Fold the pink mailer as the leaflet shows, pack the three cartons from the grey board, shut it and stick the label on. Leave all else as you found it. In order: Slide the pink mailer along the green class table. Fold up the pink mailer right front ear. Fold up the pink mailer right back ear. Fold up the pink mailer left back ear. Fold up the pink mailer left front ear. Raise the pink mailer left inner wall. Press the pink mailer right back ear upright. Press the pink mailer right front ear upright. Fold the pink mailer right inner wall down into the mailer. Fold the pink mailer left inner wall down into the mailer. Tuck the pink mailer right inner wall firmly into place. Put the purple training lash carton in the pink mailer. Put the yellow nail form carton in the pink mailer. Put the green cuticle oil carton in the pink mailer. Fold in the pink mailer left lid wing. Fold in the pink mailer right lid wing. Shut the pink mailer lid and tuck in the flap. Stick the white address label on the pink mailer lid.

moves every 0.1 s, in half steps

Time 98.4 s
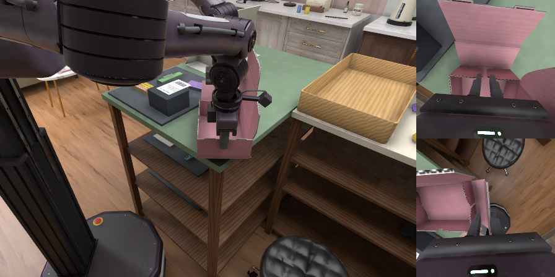C537 R512609388500599514500514401029e477517317 L513619460501600500600499500018e463510500

hold
hold
R499492496502500500500
R501466480516500500500
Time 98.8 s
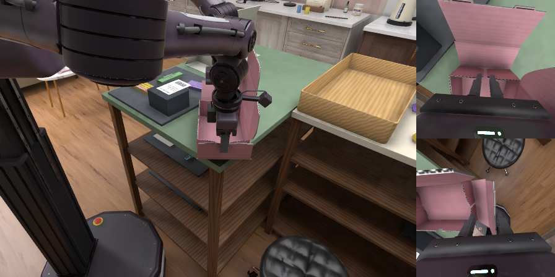C537 R512608387500599514500514401046e477516316 L513619460501600500600499500018e463510500

R502442459533500500500
R501456436544500498500e425502387
R498488423551500500500e411516392
R496512423553500501500e414524413
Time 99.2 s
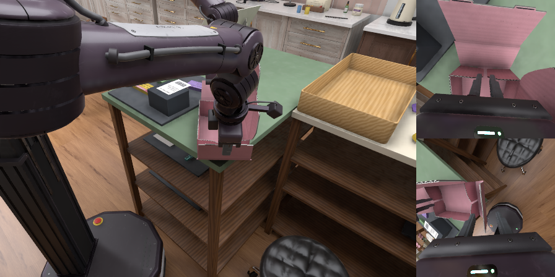C537 R512600375500590544500544410046e461517293 L513619460501600500600499500018e463510500

R499526428549500500500
R500546442546500499500
R499564461541500500500
R498578485533500500500
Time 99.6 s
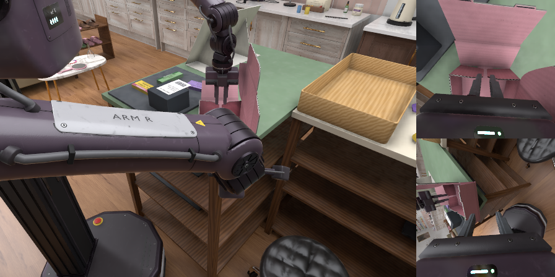C537 R513610362500569573500573431046e449524285 L513619459501600500600499500018e463510500

R497580503527500498500
R498550508
R499514504504502499500
R499498504
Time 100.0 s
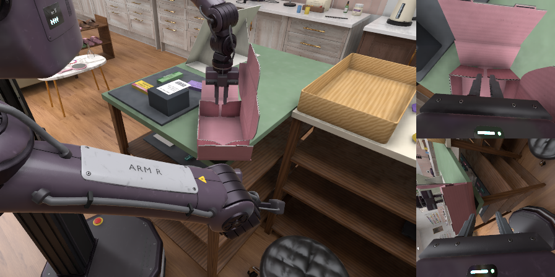C537 R513621362501559581500581441046e451532287 L513619459501600500600499500018e463510500

hold
hold
hold
R501498504
hold
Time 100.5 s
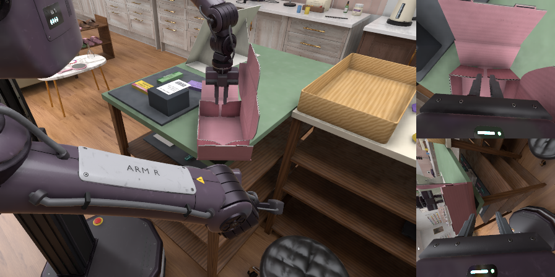C537 R513621362501559581500581441046e450532287 L513619459501600500600499500018e463510500

hold
hold
R500496533
R501496562
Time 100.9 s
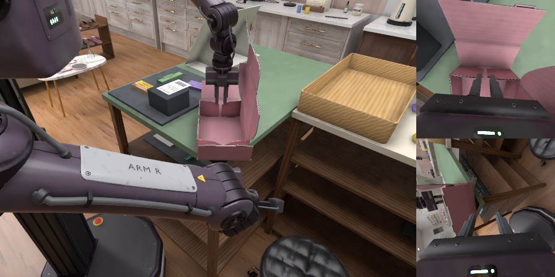C537 R513621364501559581500581441046e451533288 L513619459501600500600499500018e463510500

R500496574e527510525
R501494572
R500482568
R499470564
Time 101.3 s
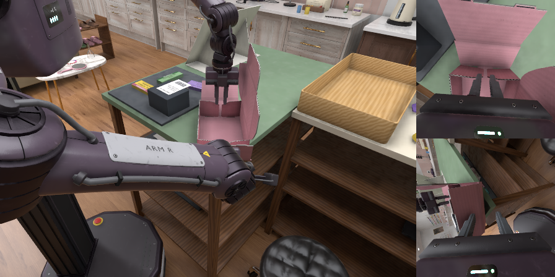C537 R513619380501559581500581441046e455534292 L513619459501600500600499500018e464510500

R499466564500498500500
R498470565
R500478568
R500488568496500499500e529504532
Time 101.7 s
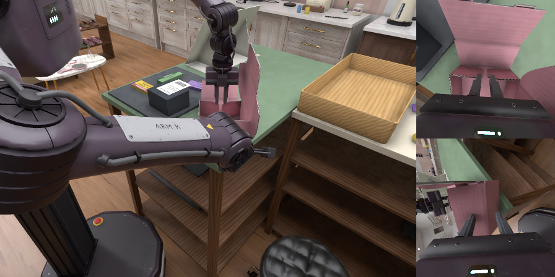C537 R513613394500559581500581441046e459535296 L513619460501600500600499500018e464510500

R500506560480502499500e539494541
R501520548464504495500e546488548
R502524533449506490500
R504524517440508483500
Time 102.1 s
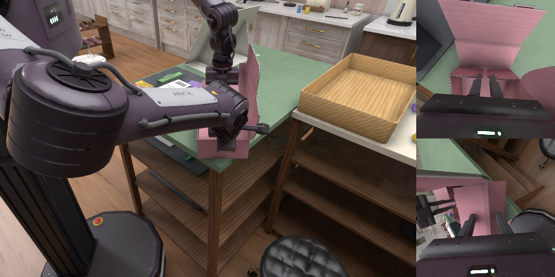C537 R514616405505577564501564423046e468533306 L513619459501600500600499500018e464510500

R506522508439508479500
R507522506438510475500
R511526505439512471500e547484610
R514530501442512467494 L495508505
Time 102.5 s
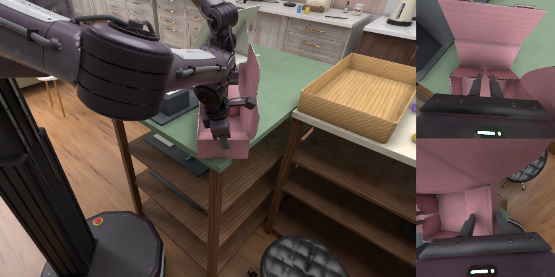C537 R516621406525594523503523403047e478528324 L513619460501600500600499500018e464510500

R515534491448510467500e517524605 L495492505
R511536480456510471500e500548584 L493476502
R504532476463508483500e492552568 L495462497
R497524479473506493500 L497460495
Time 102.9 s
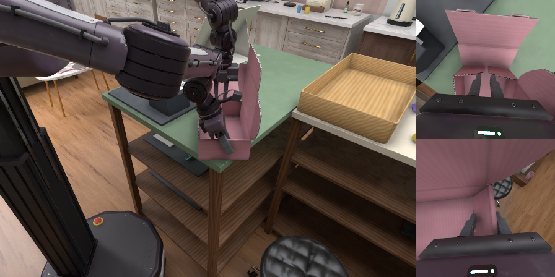C537 R519627404545589489498489401042e479535343 L513614460500600500600500500020e462507501

R493522486486504499490 L499476498
R496512493496502501490 L500490498
R497508495498502501490
R498508493496502501490
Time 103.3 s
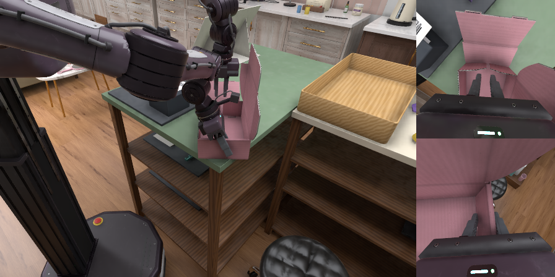C537 R518629403546588485496485401034e479537346 L513611460500600500600500500020e462506501

R498508493496502501490 L498500500
R498508493493502502490
R498508493493502502490
R497508495493502502490
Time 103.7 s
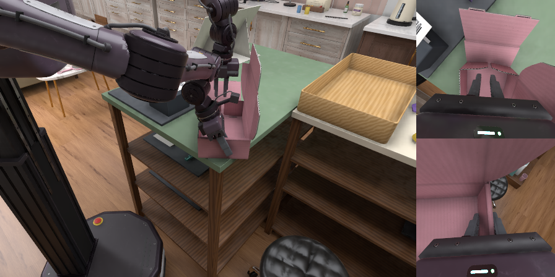C537 R518629403546588486496486401027e479537345 L513611460500600500600500500020e462506501

R498508493493502502490
R497508495493502502490
R498508493491502502490
R497508495493502502510
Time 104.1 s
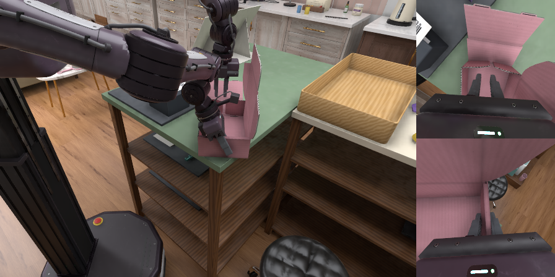C537 R518629403546588485496486401016e478537345 L513611460500600500600500500020e462506501

R497506495
R499504496495504503500
R499504496495506503500
R499504496495506503491
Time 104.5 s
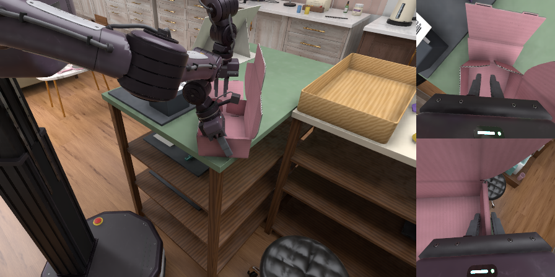C537 R519629403545588482494484402032e478538347 L513611460500600500600500500020e462506501

R499500498498504501468
R497498497
hold
hold
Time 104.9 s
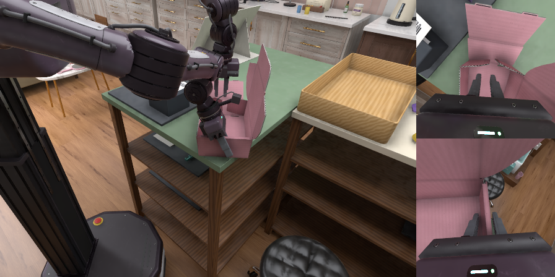C537 R519630403544588481492482402023e478538349 L513611460500600500600500500020e462506502

hold
hold
hold
hold
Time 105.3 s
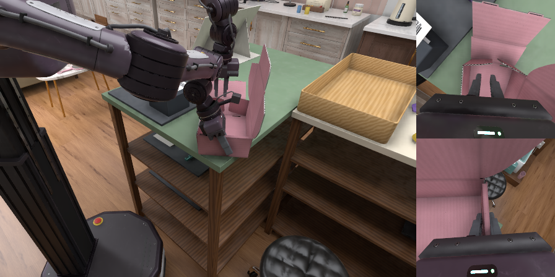C537 R519629403544588484492486401015e478538347 L513611460500600500600500500020e462506501

R499510494494502499497
R499516494497504497500
R499520494495504495500
R501526494496506493500e490524516
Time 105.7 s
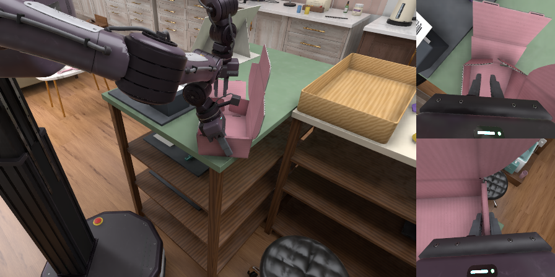C537 R519630403546588485491488401016e478539346 L513611460500600500600500500020e462506501

R501528496e489526510
R499528496497504495500e490524508
R499526496497504495500e491520510
R499524496497504497508
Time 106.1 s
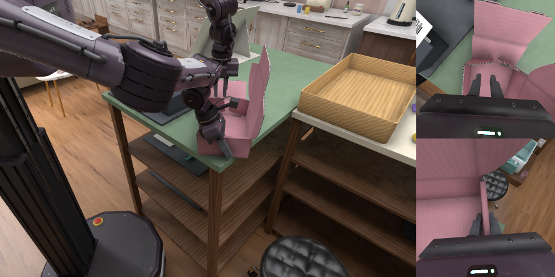C537 R519632404547587486489490401016e477542345 L513611460500600500600500500020e462506501

R499524496495502497500
hold
hold
hold
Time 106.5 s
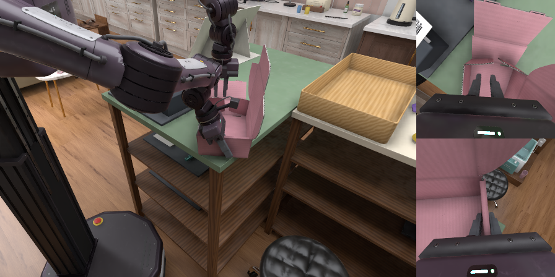C537 R519632404547587486489490401016e477542345 L513611460500600500600500500020e462506501

hold
hold
R499514498500502498510
R500504500508500500500e495510478
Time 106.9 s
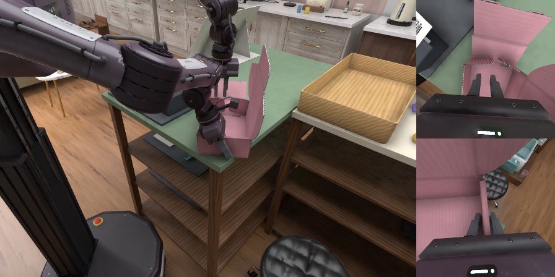C537 R519632404546588487489491401026e477542344 L513611460500600500600500500020e462506501

R500494502511498498500e494510468
R500486500511498498480
R496486499
R496492499502500499500
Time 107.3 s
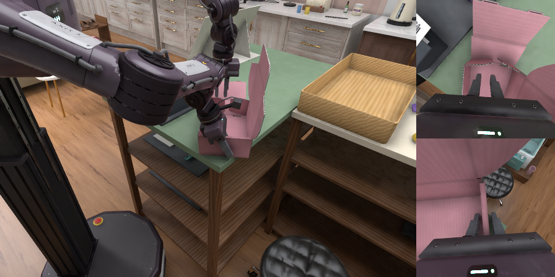C537 R519630404545589493491497400019e476542338 L513611460500600500600500500020e462506502

hold
hold
hold
R499500496 L499496498498494501514
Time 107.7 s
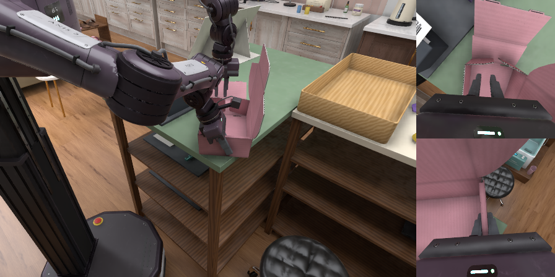C537 R519630405545589494491498400009e476542338 L513611460500600500600500500020e462506501

R495500486500500500504e495508488 L497478495488466505500
R492498475500498500500e492510475 L498458493477436509526
R489498470 L500454500473424510500
R490498473498498500500 L499460512472424514500e465510541
